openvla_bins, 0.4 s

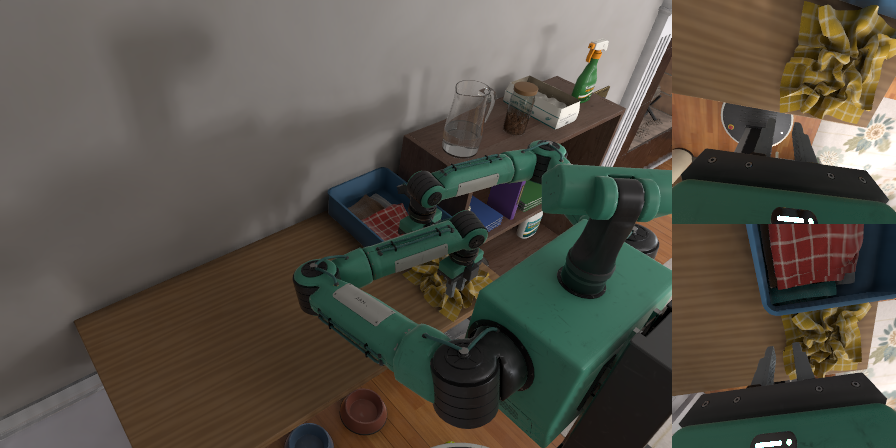R 216 66 1483, -1 73 69, 78 -42 46, 26. L 306 165 1409, 1 73 69, 79 -43 45, 26. Base. Camera 1158, 4 -75 -66

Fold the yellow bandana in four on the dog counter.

122 155 153 128 128 128 59 124 151 145 128 128 128 59 128 128 128
